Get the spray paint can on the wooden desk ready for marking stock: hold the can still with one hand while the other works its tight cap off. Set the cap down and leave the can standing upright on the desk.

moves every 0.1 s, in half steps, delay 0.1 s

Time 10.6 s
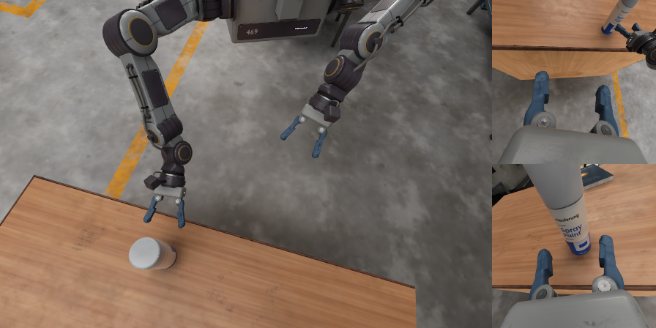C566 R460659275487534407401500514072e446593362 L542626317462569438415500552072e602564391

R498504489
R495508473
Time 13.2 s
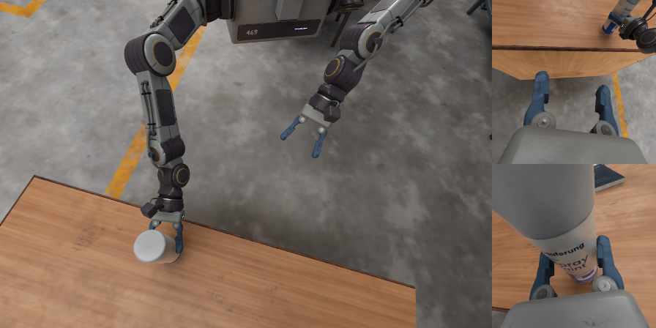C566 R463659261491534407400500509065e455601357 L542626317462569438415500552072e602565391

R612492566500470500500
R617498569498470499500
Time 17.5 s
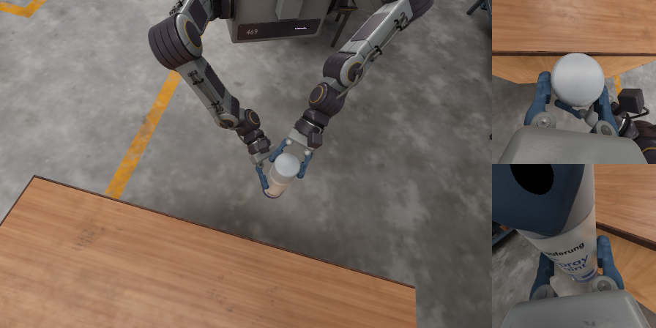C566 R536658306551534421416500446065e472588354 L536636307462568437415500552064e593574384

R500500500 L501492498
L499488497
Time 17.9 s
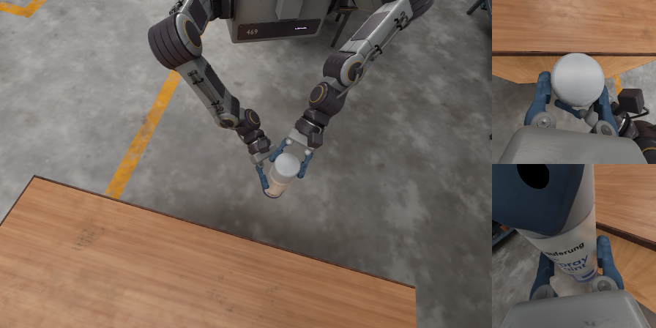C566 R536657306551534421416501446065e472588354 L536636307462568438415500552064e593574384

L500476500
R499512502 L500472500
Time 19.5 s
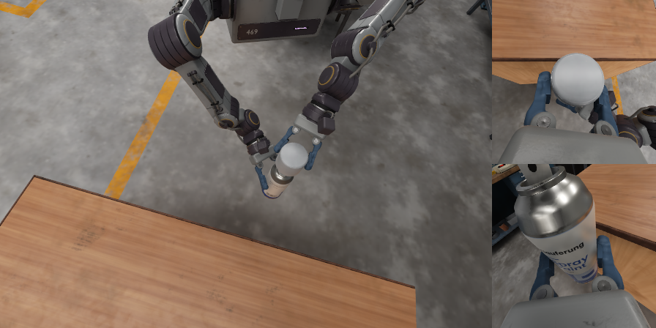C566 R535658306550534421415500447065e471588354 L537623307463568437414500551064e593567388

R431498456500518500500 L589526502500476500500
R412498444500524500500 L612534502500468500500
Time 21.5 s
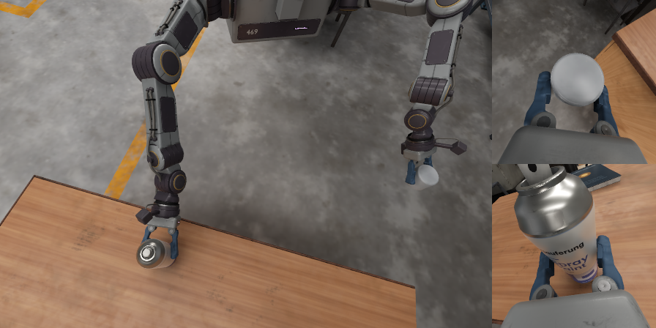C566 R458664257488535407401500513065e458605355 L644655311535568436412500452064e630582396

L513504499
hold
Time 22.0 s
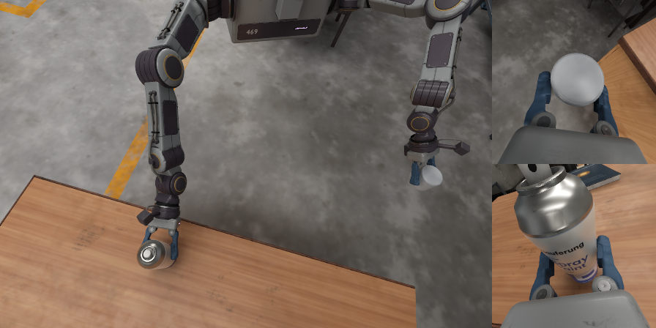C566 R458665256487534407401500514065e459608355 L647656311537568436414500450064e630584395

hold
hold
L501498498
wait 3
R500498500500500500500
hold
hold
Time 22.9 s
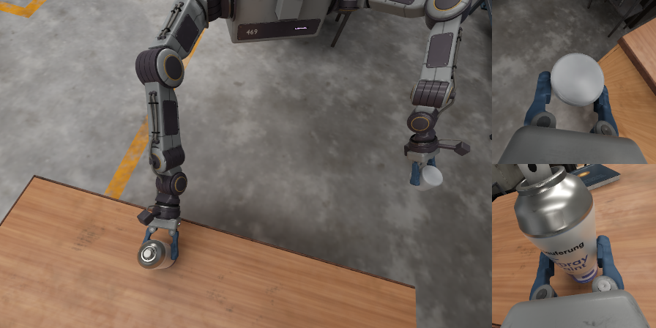C566 R458665256487534407401500514065e459608355 L647655311537568436414500450064e630584395

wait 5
R500500500500500500510
hold
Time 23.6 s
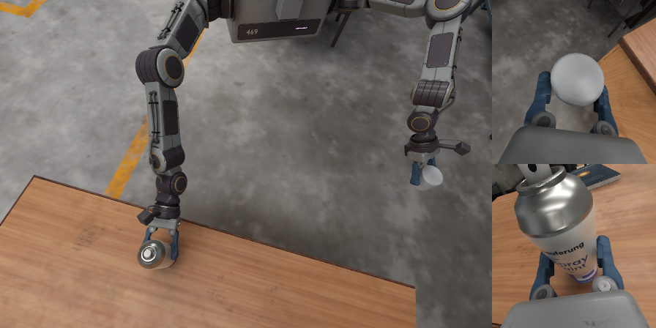C566 R458665256487534407401500514065e459607355 L647655311537568436414500450064e630583395

hold
hold
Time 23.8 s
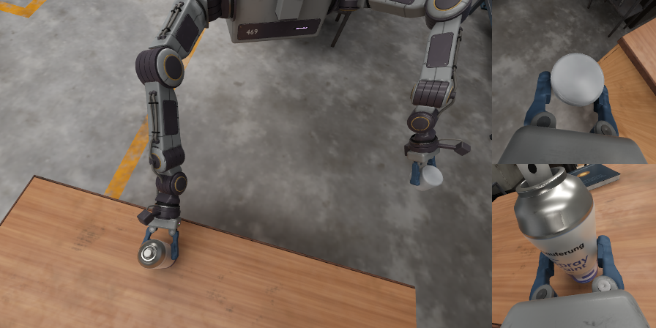C566 R458665256487534407401500514068e459607355 L647655311537568436414500450064e630583395

R501500503
R501496513
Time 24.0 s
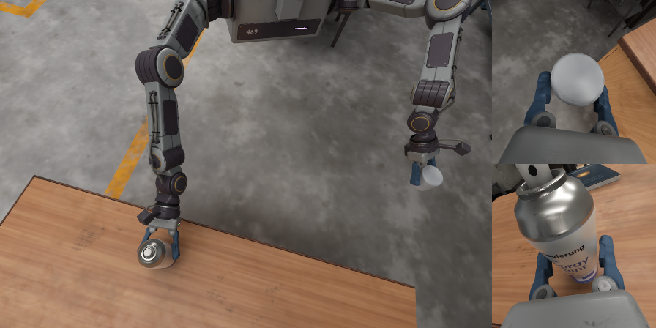C566 R458665256487534407401500514072e459607355 L647655311537568436414500450064e630583395

R502488527
R506474551
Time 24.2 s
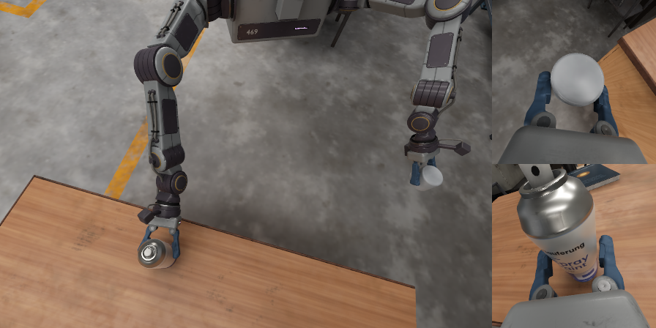C566 R458665258487534407401500514072e459607355 L647655311537568436414500450064e630584395

R510458575
R512440593
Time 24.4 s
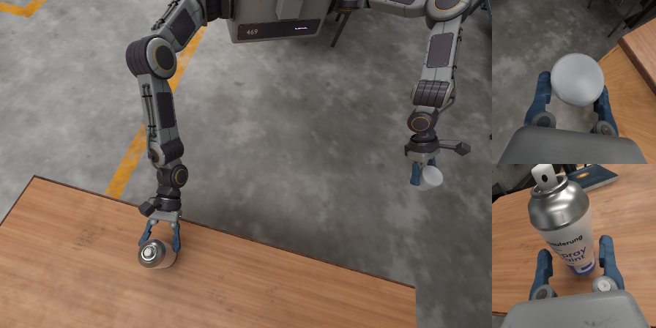C566 R458662262487534407401500514072e456602356 L647655311537568436414500450064e630584395

R514430601
R513428598
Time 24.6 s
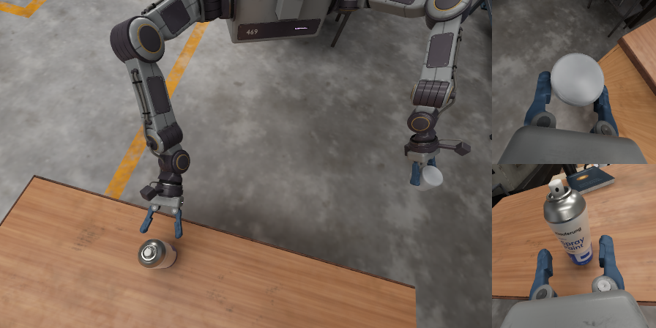C566 R459657271487534407401500514072e450594360 L647655311537568436414500450064e630584395

R514434587
R510448566e452468550
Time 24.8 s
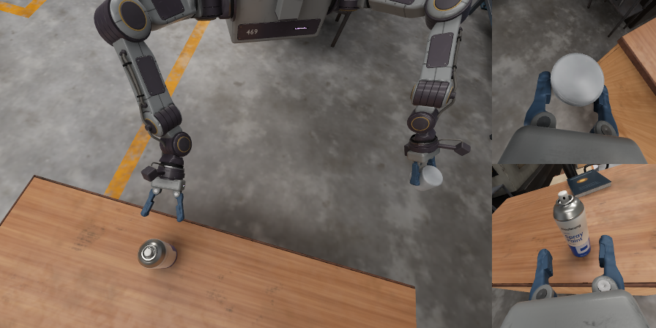C566 R461650280487534407401500514072e444587365 L647655311537568436414500450064e630584395

R507464545
hold
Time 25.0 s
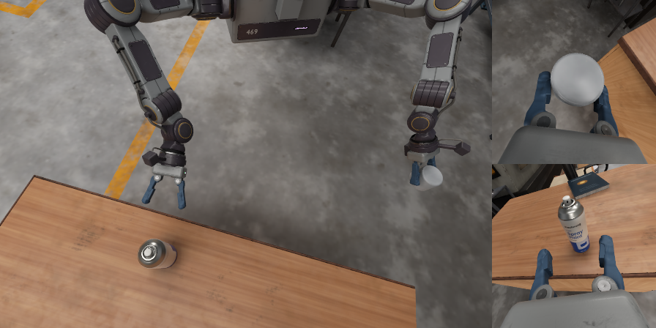C566 R462646285487534407401500514072e440583370 L647655311537568436414500450064e630583395

R502492508
hold
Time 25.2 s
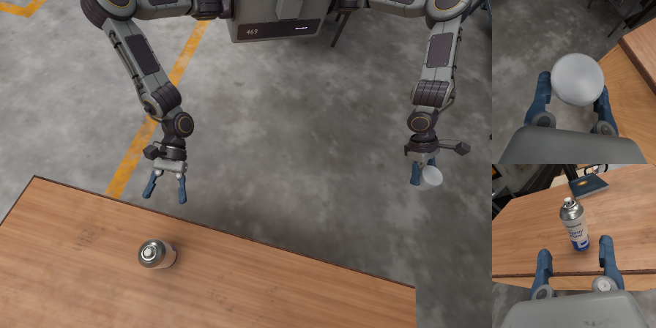C566 R462645287487534407401500514072e437583372 L647655311537568436414500450064e630583395

hold
hold
B500500497
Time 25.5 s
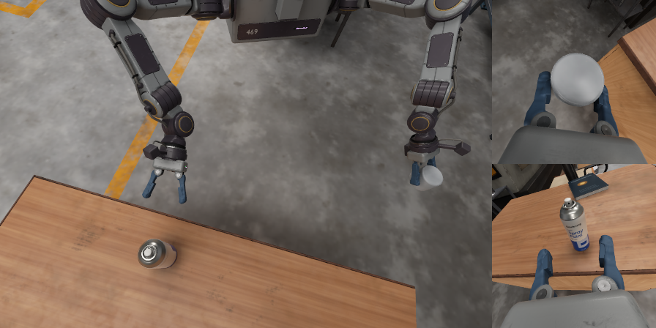C566 R462644287487534407401500514072e437583372 L647655311537568436414500450064e630583395

B500500490
B500500480
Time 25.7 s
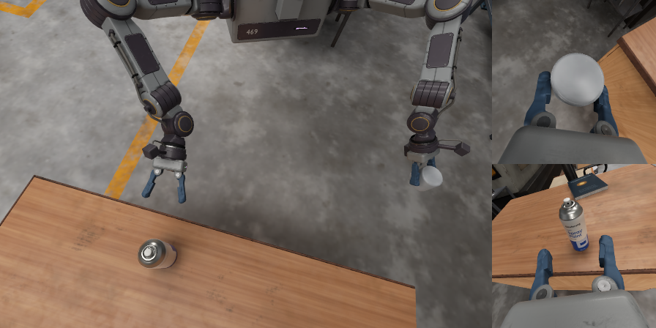C566 R461644288486534407401500514072e437583373 L646655310536568436413500450064e630583395

B500500469
B500500460
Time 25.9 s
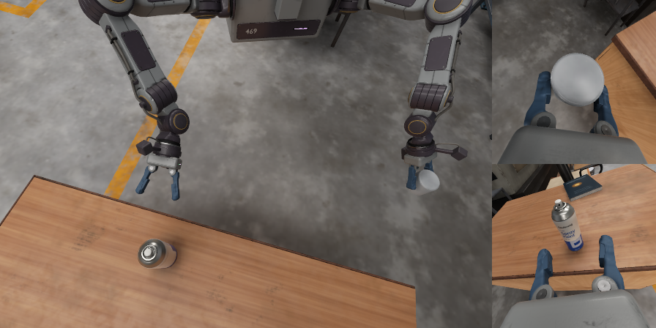C566 R456644290483534408402500518072e435583375 L641655306534568435412500453064e629583392

B500500451
B500500443
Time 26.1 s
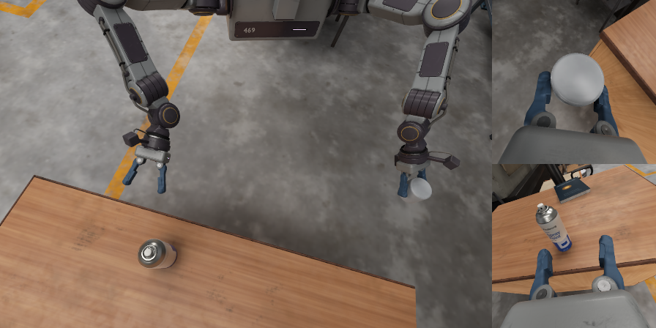C566 R446644296477534409403500524072e432583381 L632655299530568433409500459064e626583386

B500500437
B500500431
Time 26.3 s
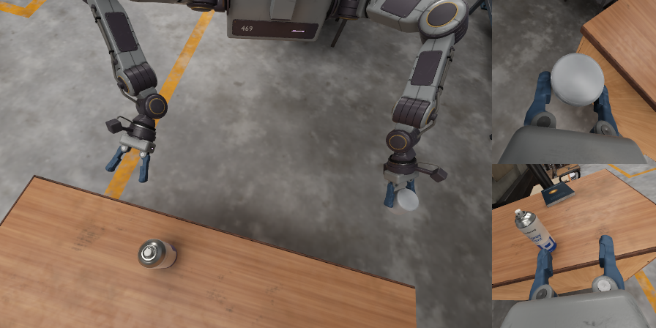C566 R433644304469534411406500533072e427583390 L619655291524568430405500468064e621583379

B500500427
B500500423
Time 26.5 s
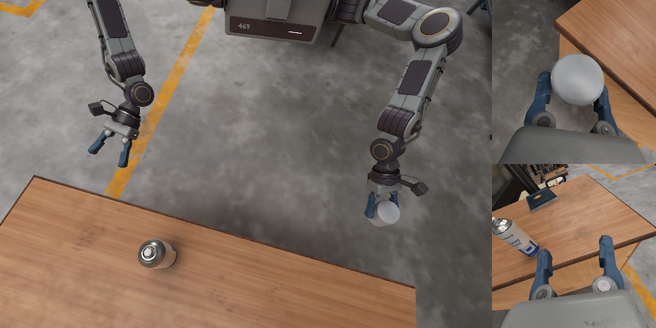C566 R419644316459534415410500543072e422583401 L602655282516568428402500478064e614583370

B500500421
B500500421
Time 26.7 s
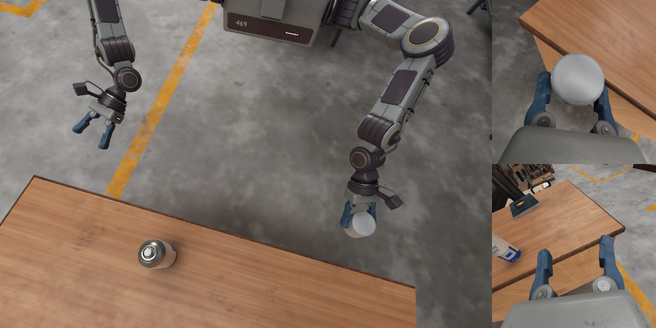C566 R405644330450534421416500554072e419583414 L583655275507568427400500490064e605584361

B500500422
B500500424
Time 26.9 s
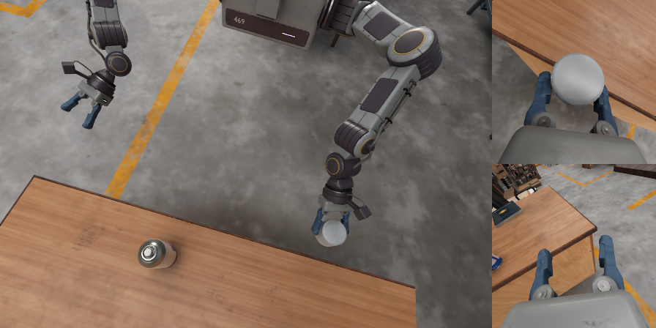C566 R393644346440534427423500563072e416583428 L563655270498568427400500502064e595584352

B500500428
B500500433
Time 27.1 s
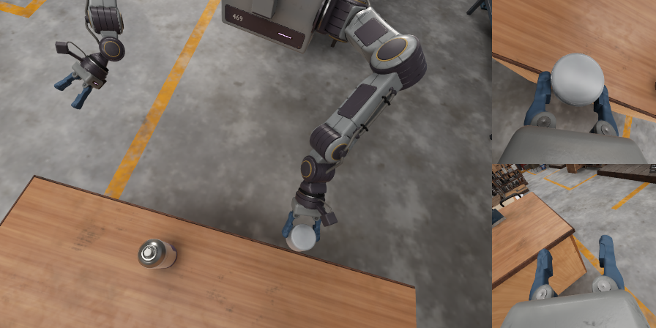C566 R383644363432534435431500572072e416583442 L543655267490568427401500514064e584584345

B500500438
B500500445
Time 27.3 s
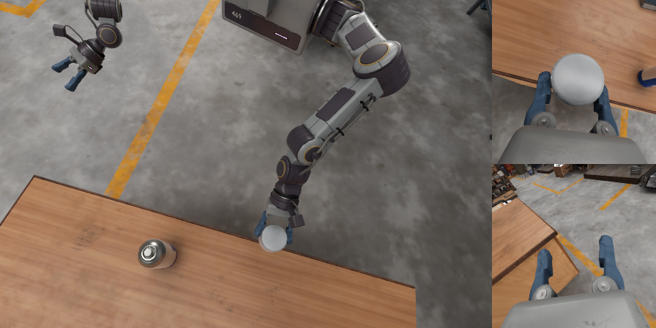C566 R376644378426534442438500579072e417583454 L525655267483568429403500524064e574583340

R500500500 B500500453
B500500462
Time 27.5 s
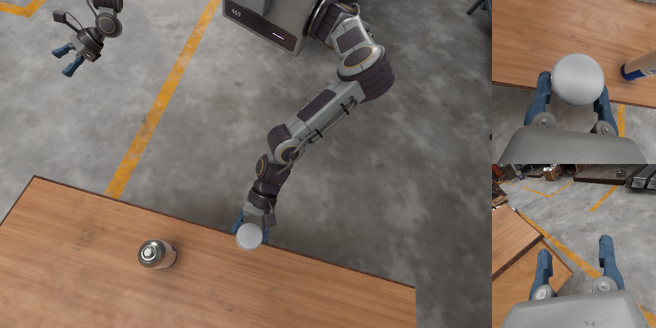C566 R371644391422534448445500583072e419583464 L511655268477568430405500532064e565583337

B500500472
B500500482
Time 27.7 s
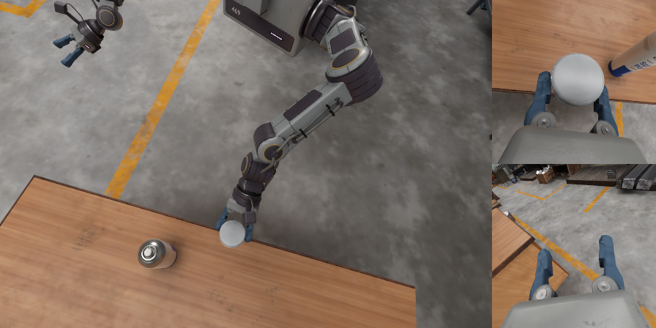C566 R369644400419534452449500586072e421583471 L502655270473568432407500537064e559583335

B500500492
hold
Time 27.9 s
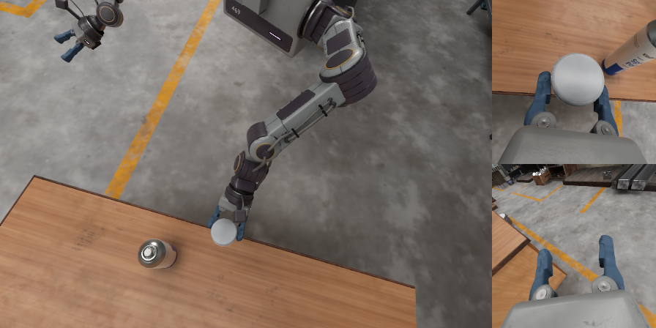C566 R368644404418534454451500587072e422583475 L498655271471568432408500539064e556583334

hold
L504508490 B500500500
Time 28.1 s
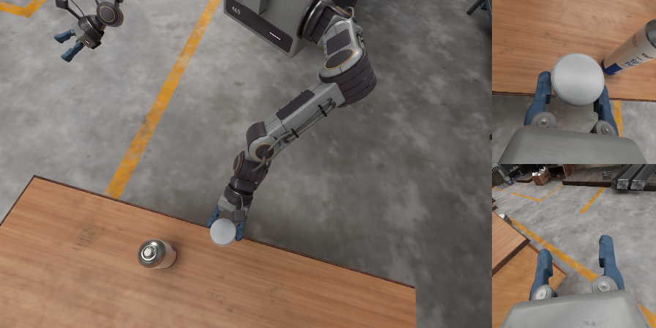C566 R368644404418534454451500587072e422583475 L499655270471568432408500539064e556583334

L508520479
L518540460
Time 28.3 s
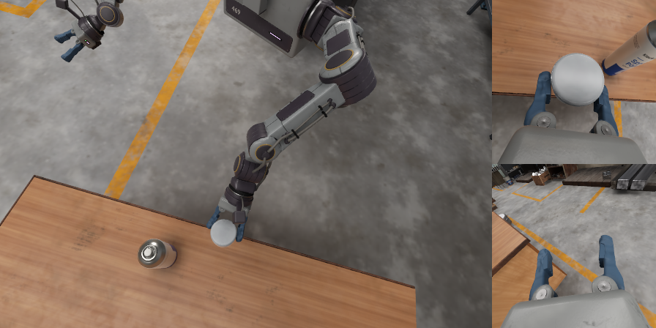C566 R368644404418534454451500587072e422583475 L499656270471568432408500539064e556584334

L527556442
L534576431
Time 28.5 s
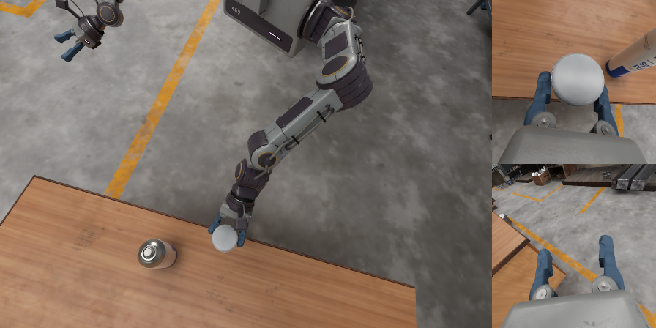C566 R368644404418534454451500587072e422583475 L500660266471568433408500539064e555586333

L534586431500500500500
L525586449
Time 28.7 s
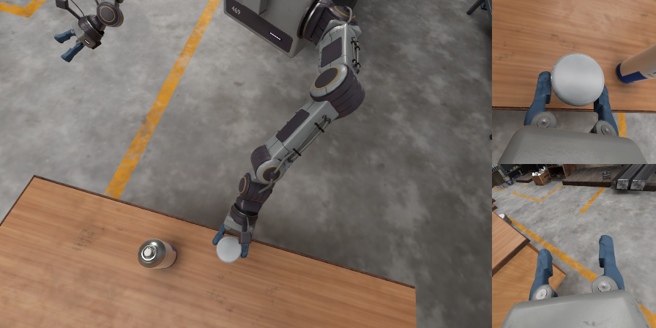C566 R368644404418534454452500587072e422583475 L503667260472568433408500539064e554592332

L515574469
L509558486
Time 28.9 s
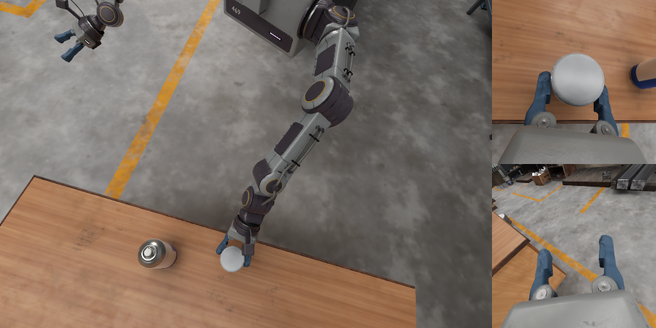C566 R368644404418534455452500587072e422583475 L505674255472568433408500539064e552600332

L503540495
L500522500
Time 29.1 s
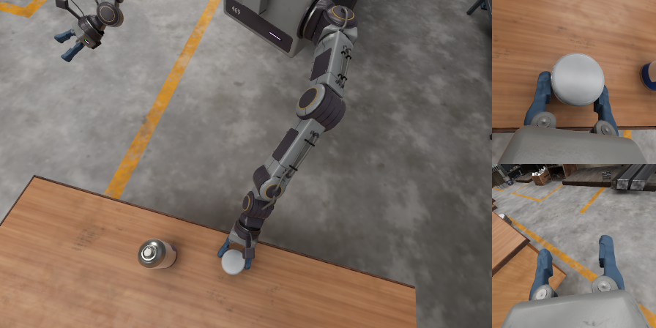C566 R368644404418534455452500587072e422583475 L506679254471568433408500539064e550606332

L500510500
hold
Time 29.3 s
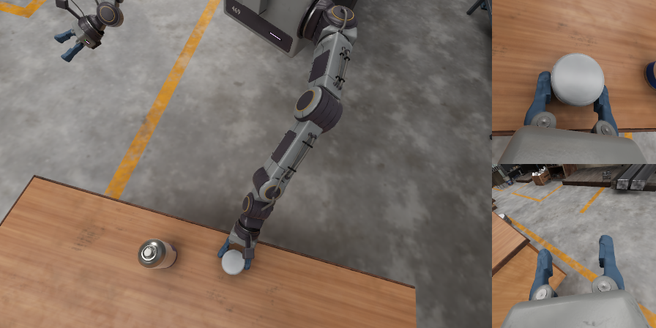C566 R368644404418534454452500587072e422583475 L506680254471568432408500539064e550608332

hold
hold
L500500500500500500500
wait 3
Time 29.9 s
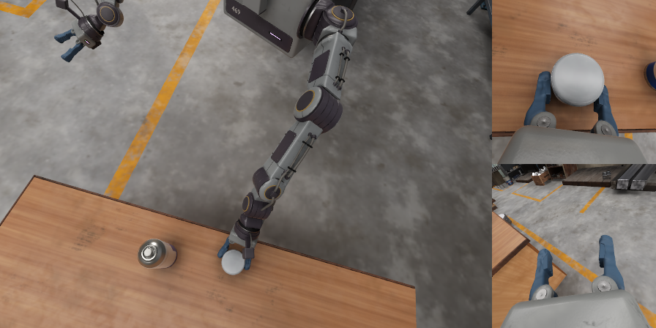C566 R368644404418534454451500587072e422583475 L506680254471568432408500539064e550608332

L500500500500500500510
hold
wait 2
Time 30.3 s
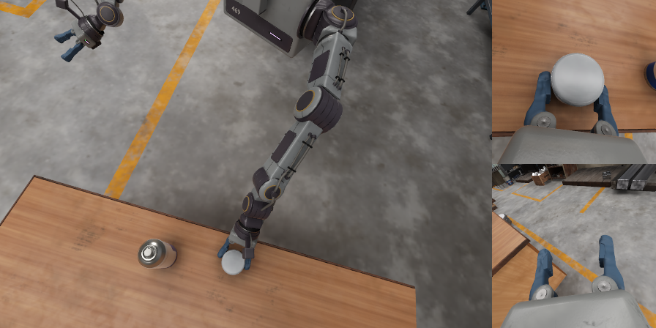C566 R368644404418534454452500587072e422583475 L506680254471567432408500539064e550608332

hold
hold
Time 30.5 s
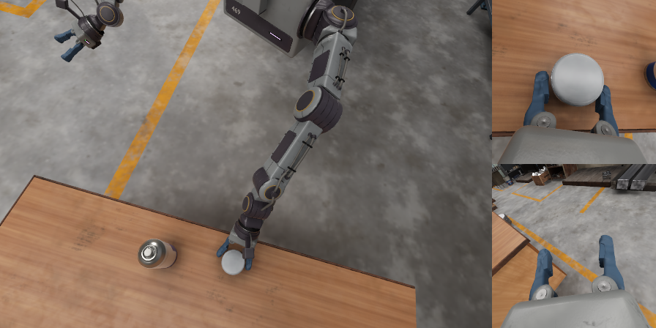C566 R368644404418534454452500587072e422583475 L506680254471567432408500539072e550608332

L502500504
L504496512
L510490525501500498500
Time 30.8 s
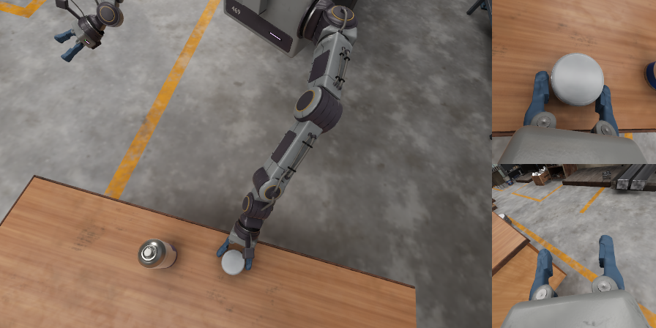C566 R368644404418534454452500587072e422583475 L506680254471567432408500539072e550608332

L518478542
L525464558
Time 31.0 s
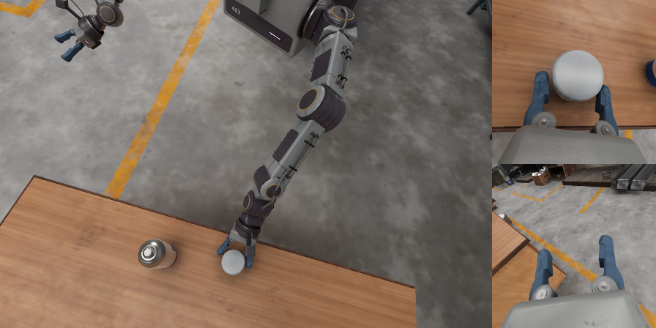C566 R368644404418534454451500587072e422583475 L506680256472568432408500539072e551605332

L531446571
L530434576
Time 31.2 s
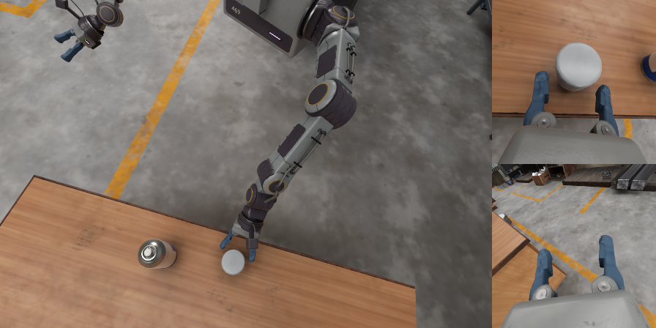C566 R368644404418534454451500587072e422583475 L508677260472568432408500539072e555599331

L527432569502500501500
L523442557
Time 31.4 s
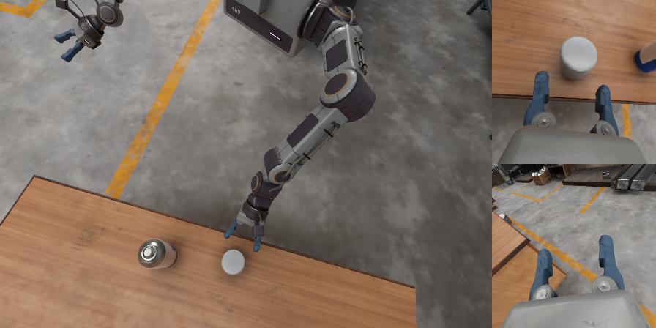C566 R368644404418534454451500587072e422583475 L511671267472568432408500539072e561591331

L517456541
L509472527
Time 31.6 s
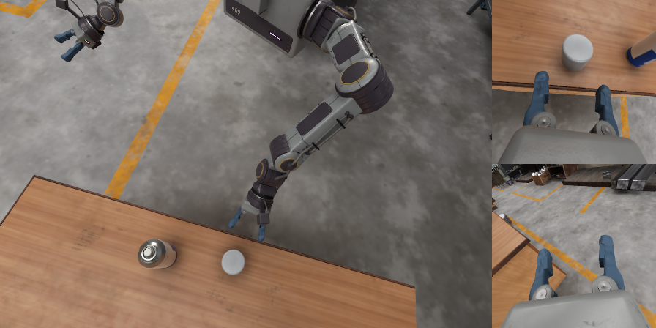C566 R368644404418534454451500587072e422583475 L514666273472568432408500539072e566586332

L504486512
hold
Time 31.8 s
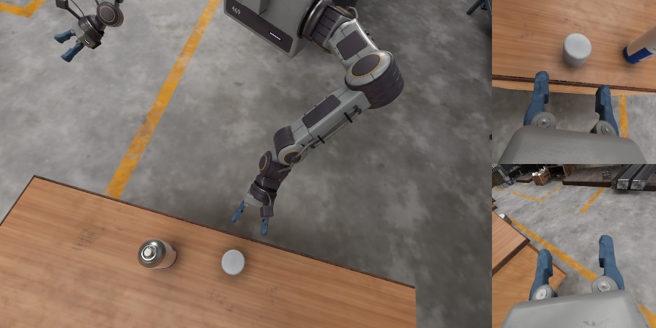C566 R368644404418534454451500587072e422583475 L515663276471568432408500539072e569583333

hold
hold
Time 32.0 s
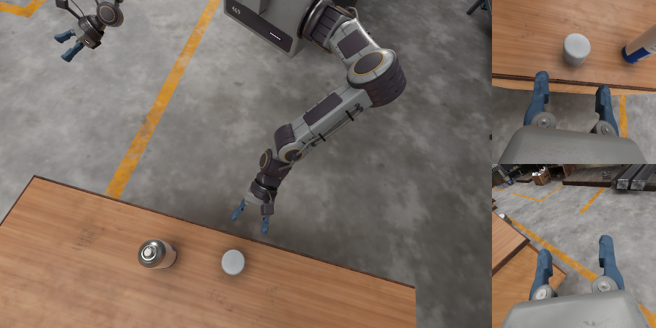C566 R368644404418534454451500587072e422583475 L515662276472568432408500539072e569583333

hold
hold
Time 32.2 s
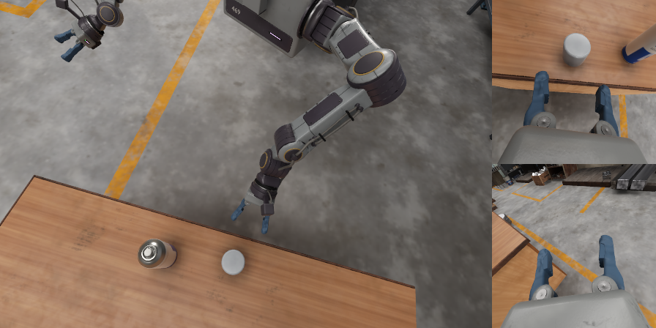C566 R368644404418534454452500587072e422583475 L515662276472568432408500539072e569583333

L502500501
hold
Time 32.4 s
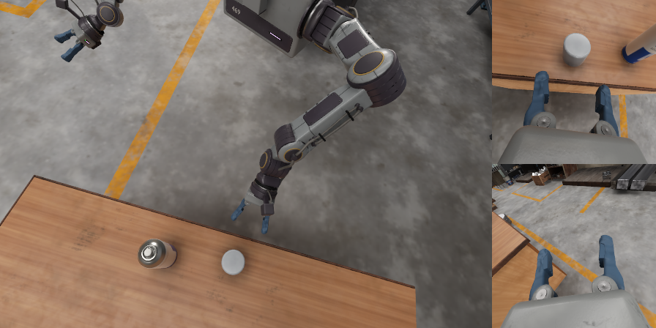C566 R368644404418534454452500587072e422583475 L515662276472568432408500539072e569583333

hold
hold
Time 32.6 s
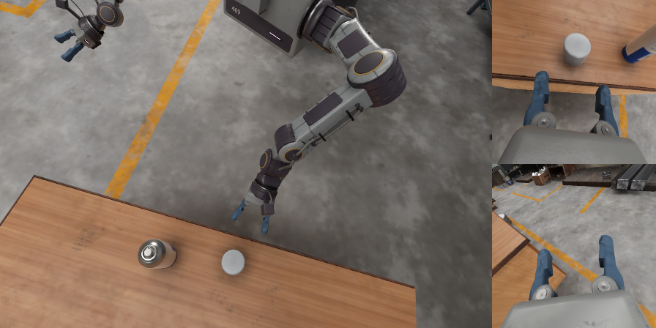C566 R368644404418534454452500587072e422583475 L515662276472568432408500539072e569583333

done
